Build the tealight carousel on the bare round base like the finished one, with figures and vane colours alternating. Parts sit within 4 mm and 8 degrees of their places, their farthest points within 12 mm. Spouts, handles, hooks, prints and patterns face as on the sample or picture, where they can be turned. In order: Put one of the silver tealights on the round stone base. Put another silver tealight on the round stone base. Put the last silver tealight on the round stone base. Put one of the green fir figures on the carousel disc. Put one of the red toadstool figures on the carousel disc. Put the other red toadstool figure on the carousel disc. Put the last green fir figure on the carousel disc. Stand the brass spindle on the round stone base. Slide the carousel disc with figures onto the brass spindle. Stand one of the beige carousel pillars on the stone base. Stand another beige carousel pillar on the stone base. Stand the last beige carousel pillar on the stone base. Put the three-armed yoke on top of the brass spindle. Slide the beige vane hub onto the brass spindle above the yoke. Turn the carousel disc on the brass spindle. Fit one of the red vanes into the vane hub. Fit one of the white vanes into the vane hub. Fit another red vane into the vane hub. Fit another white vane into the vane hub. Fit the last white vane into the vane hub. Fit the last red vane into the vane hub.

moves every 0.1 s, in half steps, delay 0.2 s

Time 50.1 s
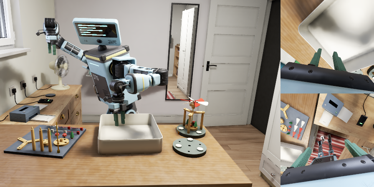C516 R338551674500600500443500582110e325532741 L471632546507599492565501576038e533572594

L377514538505494506500
L379514538505496506500
L379516538505496508500
L379522538505494508500
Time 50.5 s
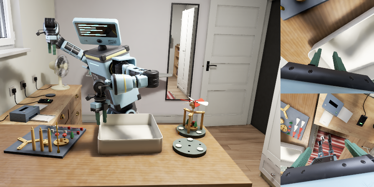C516 R338551674500600500443500582110e326532741 L444635554504600496562501578038e518573580

L381530535503494506500
L385540533502496504500e396510465
L396550528
L412554522
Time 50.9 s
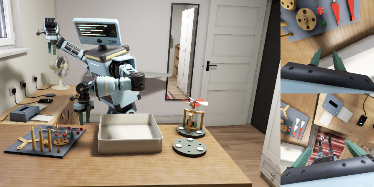C516 R338551674500600500443500582110e326532741 L418640562500600499559501581038e497575570

L438548517500500502500
L461532508
L482516504
hold
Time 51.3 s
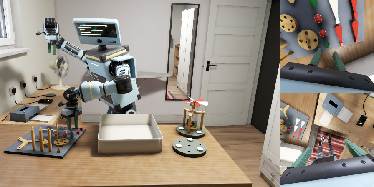C516 R337551674500600500443500582110e326532741 L401651566500600500558500581038e478579566

hold
hold
hold
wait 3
L500516498
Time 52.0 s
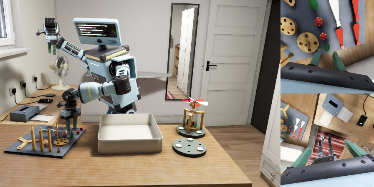C516 R338551674500600500443500582110e326532741 L400652567499600500558501581038e475580566

L500532498
L500546500
L500548500
L500542500
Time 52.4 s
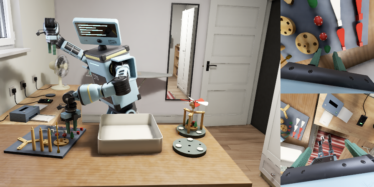C516 R338551674500600500443500582110e326532741 L400656566499600500558501581038e475581566

L500532498e494506501
L500518500e494500499
hold
hold
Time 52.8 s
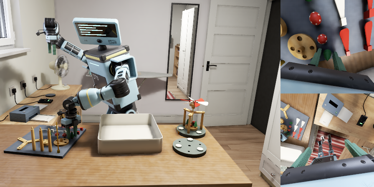C516 R338551674500600500443500582110e326532741 L400665566499600500558501581038e473584566

hold
hold
L500500500500500500483
hold
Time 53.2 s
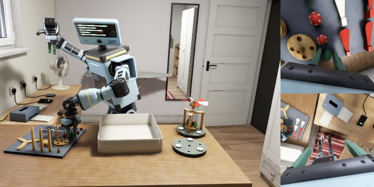C516 R338551674500600500443500582110e326532741 L400665566499600500558501581038e473584566

hold
hold
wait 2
L500484500
L500466496
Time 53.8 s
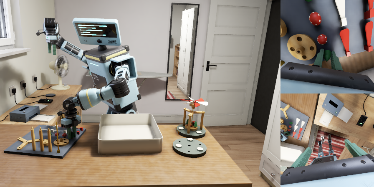C516 R338551674500600500443500582110e326532741 L399665566499600500558501581024e473584566

L495462476
L491472455
L485484435
L482494428
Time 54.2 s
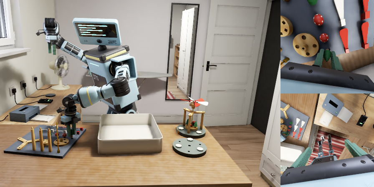C516 R338551675500600500443500582110e326532741 L399659564499600500559501581024e474582566

L485498439
L491498459
L496500478
hold
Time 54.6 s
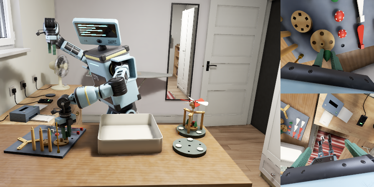C516 R337551674500600500443500582110e325532741 L396657550499600500558500581024e469582566

hold
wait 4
L500502500
L500506502502500500500
L500510502
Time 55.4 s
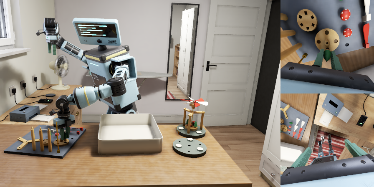C516 R338551674500600500443500582110e326532741 L395657548499600500558501581024e468583566

L500512500
L500512500
L500512500
L500512500
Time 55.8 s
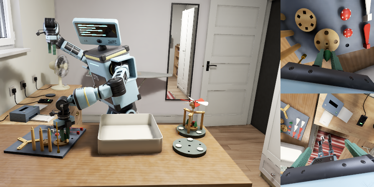C516 R338551674500600500443500582110e326532741 L395659548499600501558500581024e468583566

L500512500
L498508500
hold
hold
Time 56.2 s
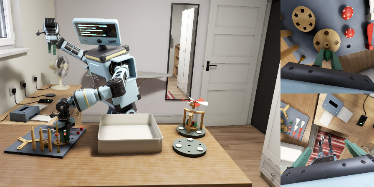C516 R338551674500600500443500582110e326532741 L395661548499600501558500581024e467585566

hold
L500502502500500500510
hold
hold
L500500500
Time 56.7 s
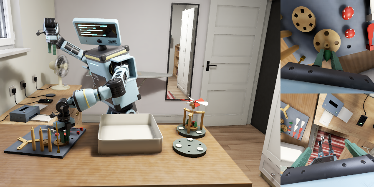C516 R338551674500600500443500582110e325532741 L395661548499600500558500581025e467585566

L500490500
L500472500e508482499
L497466506500510502500e506480497
L494480517500528500500
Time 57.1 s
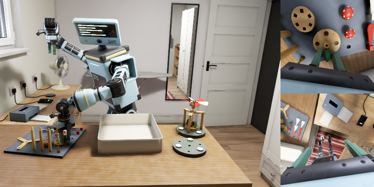C516 R338551674500600500443500582110e325532741 L395661548499600500558500581034e467585566

L489492531500548500504
L483492542500564500500
L481492548500572500500
L482492552500576500500e486494500
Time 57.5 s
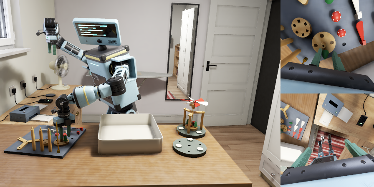C516 R338551674500600500443500582110e326532741 L394656552498600500573501568038e468582566

L481492550500572500500e484492500
L483492542500564500500
L487496532502552500500
L492498521502536500500
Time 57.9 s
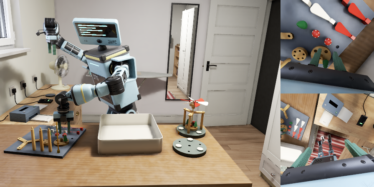C516 R338551674500600500443500582110e326532741 L390654562499600500598501519038e465581566

L495498513500518500500
L499500506500506500500
hold
hold
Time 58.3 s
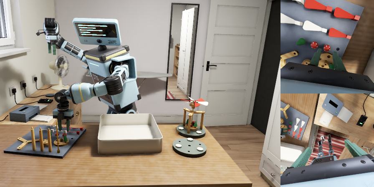C516 R338551674500600500443500582110e326532741 L388654568499600501600501491038e464581566

hold
hold
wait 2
L500520500
L500540498498502498500
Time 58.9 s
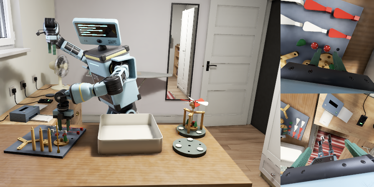C516 R338551674500600500443500582110e326532741 L388654568499600501600501490038e464581566

L498546498
L498536500
L500522500
L500508500
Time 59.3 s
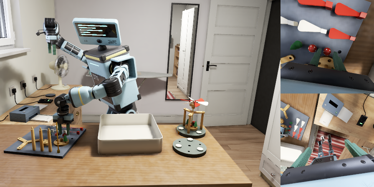C516 R337551674500600500443500582110e326532741 L388661567500600500599500490038e462584566

hold
L500500500500500500483
hold
hold
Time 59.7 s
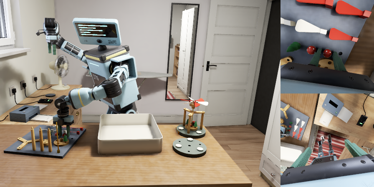C516 R338551674500600500443500582110e326532741 L388663567500600500599500490038e461585567

hold
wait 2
L500482500
L500466496500498500500e506480497
L507462477500490500500e512478497
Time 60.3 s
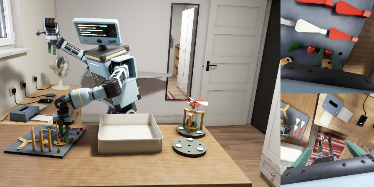C516 R338551674500600500443500582110e326532741 L388663567500600500599500490024e461585567

L513470458500484500500e518484496
L517484454500482500500
L513494458500484500500
L507498477500490500500
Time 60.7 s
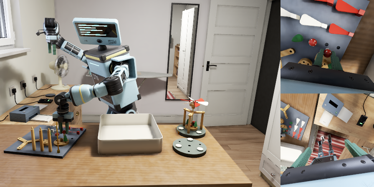C516 R338551675500600500443500582110e325532741 L389656563499600500600501496024e464582566

L503500492
L500500500
hold
hold
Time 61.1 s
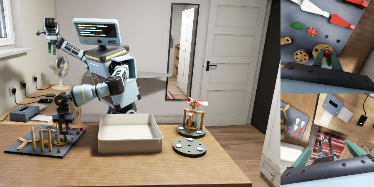C516 R338551674500600500443500582110e325532741 L391655557499600500600501504024e466581566

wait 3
L500502500
L500506500500500502500
L500510498
L502510498
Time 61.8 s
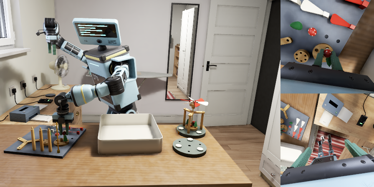C516 R338551674500600500443500582110e325533741 L391656557499600500600501504024e466581566

L500508500498500500500
L500508500
L500508500
L500510500
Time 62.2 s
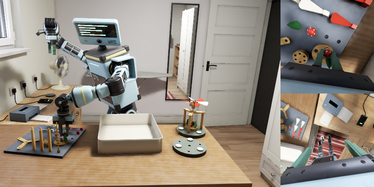C516 R338551674500600500443500582110e325533741 L391658557498600499600502504024e466582566

L500510500
L500510500
L500506500
hold
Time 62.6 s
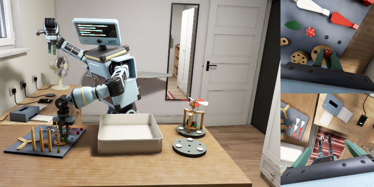C516 R338551674500600500443500582110e325533741 L391660557498600499600502504024e465583566

hold
L500502500500500500510
hold
hold
hold
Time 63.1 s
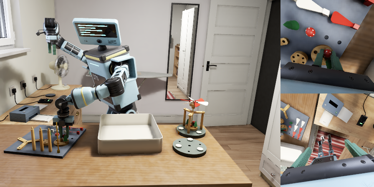C516 R338551674500600500443500582110e325533741 L391660557499600499600502504032e465583566

L500490500
L500472500
L492460505500510500500
L481464514500528500500
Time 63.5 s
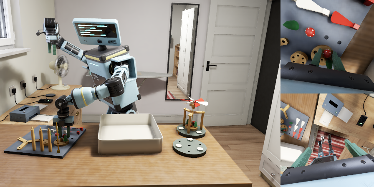C516 R338551674500600500443500582110e325533741 L391660557499600499600502504034e465583566

L466476524502546500504
L455486533502562500500e458492505
L452494538500568500500e452492505
L454498535500566500500
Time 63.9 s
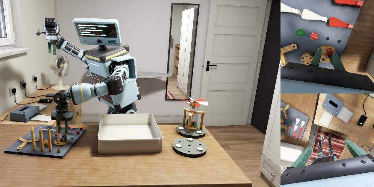C516 R338551674500600500443500582110e326532741 L387652560498600500599502484037e463581566

L465508530500556498500
L472510521500540500500
L485512514500524500500
L494508505
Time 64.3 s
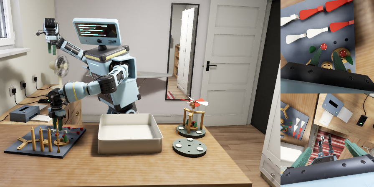C516 R337551674500600500443500582110e326532741 L378652567499600500580501441038e454581567

L498502500500502500500
hold
hold
hold
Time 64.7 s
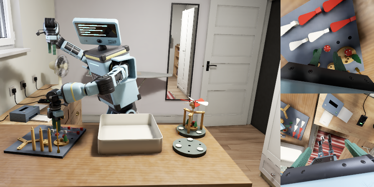C516 R338551674500600500443500582110e326532741 L376654569499600500573501432038e451582568

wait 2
L500520500
L500540500
L500546502
L500536500
L500522500
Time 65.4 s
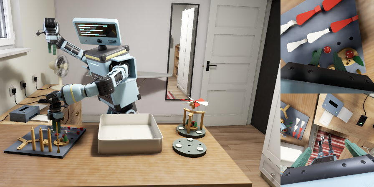C516 R338551674500600500443500582110e326532741 L376658569499600500574501432038e451584568

L500508500
hold
hold
L500500500500500500482
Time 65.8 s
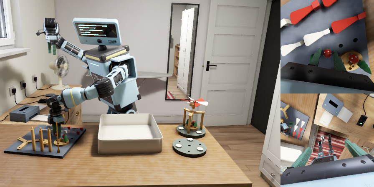C516 R338551674500600500443500582110e326532741 L376663569499600500574501432038e450586569

hold
hold
hold
hold
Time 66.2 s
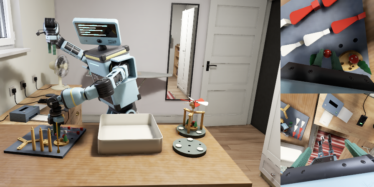C516 R338551674500600500443500582110e326532741 L376663569499600500574501432025e450586569

hold
L500482500
L502464498
L506454481500496500500e511472493
L514456462500494500500
L523464439500490500500
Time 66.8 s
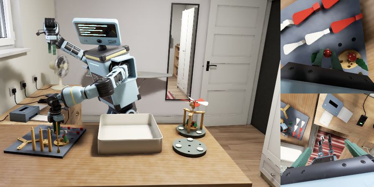C516 R337551674500600500443500582110e326532741 L376659569499600500574501432024e451585568

L531476420500488500500
L535490414500486500500
L533504420500488500500
L524516443500492500500
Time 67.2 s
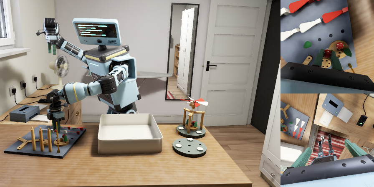C516 R338551674500600500443500582110e326532741 L380652557498600500578501437024e456581567

L513524468
L505520487498498498500
hold
L500500500
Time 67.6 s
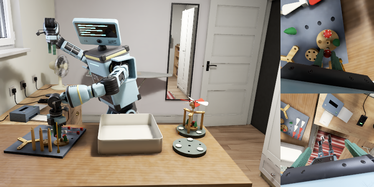C516 R338551674500600500443500582110e325532741 L386654544498600501582502443024e458582566

hold
hold
hold
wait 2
L500502500500500502500
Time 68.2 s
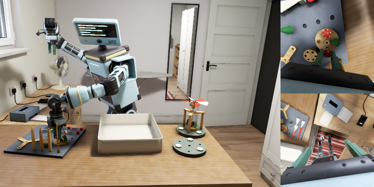C516 R338551674500600500443500582110e326532741 L386655544499600500582501443024e458583567

L500506498
L500510498500500502500e500498500
L500512500e498498500
L500512500
L500512500
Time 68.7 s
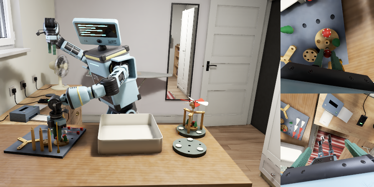C516 R338551674500600500443500582110e326532741 L386657543498600500582502443024e458583567

L500512500
L500510500
L500508500
hold
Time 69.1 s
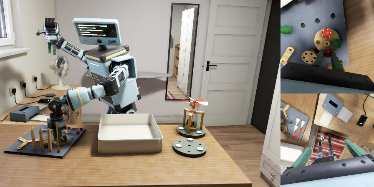C516 R338551674500600500443500582110e326532741 L386659543498600500582502443024e458584567

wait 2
L500504502
L500506502
hold
L500500500
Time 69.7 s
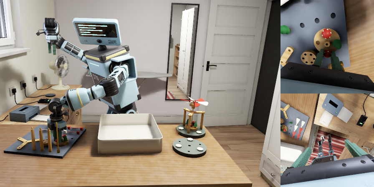C516 R338551675500600500443500582110e326532741 L386660543497600500582502443024e457584567

L500500500500500500500
hold
hold
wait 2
L500500500500500500510
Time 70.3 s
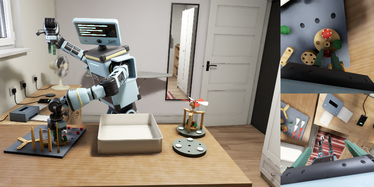C516 R338551674500600500443500582110e326532741 L386660543497600500582502443024e458584567

hold
hold
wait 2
L500484500
L498466500
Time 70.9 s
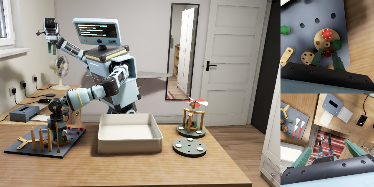C516 R338551674500600500443500582110e326532741 L386660543497600500582502443034e458584567

L484460518500506500500
L466468542500512500503
L449480564500518500500
L436492578500522498500e449496510
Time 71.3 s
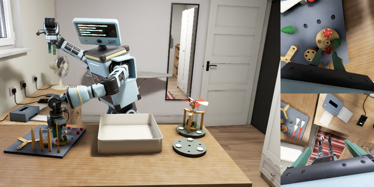C516 R338551674500600500443500582110e326532741 L385654545497600500581502442034e458582567

L433498582502522498500e441498515
L436498580502520500500e441502517
L451500562502516500500e455502515
L467502544500512500500
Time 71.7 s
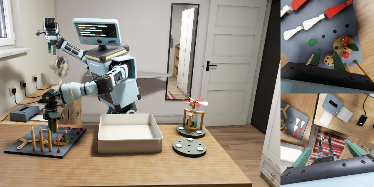C516 R337551674500600500443500582110e325532741 L372652561498600500572501430037e448581568

L482500522500508500500
hold
L500500500
hold
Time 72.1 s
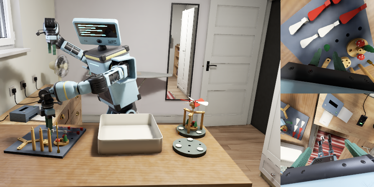C516 R337551674500600500443500582110e326532741 L364652571499600501565501424037e440582571

hold
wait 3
L500516500
L500532500
L500546500
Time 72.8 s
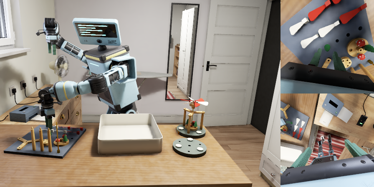C516 R338551674500600500443500582110e326532741 L364652571498600501564502424037e440582571

L500548500
L500542500498498500500
L498532500
L498516500500500500500
